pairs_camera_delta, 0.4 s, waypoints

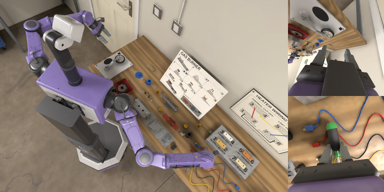R 347 411 1188, 7 35 93, 59 74 -33, 28. L -277 -433 1401, 57 50 65, 25 -86 44, 60. Base. Camera 1250, 7 -45 -89

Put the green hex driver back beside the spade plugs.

R: position x=-1 y=+3 z=+5 rotation rx=+0.0 ry=+0.1 rz=-0.1 grip=-17 | L: position x=-1 y=+0 z=+0
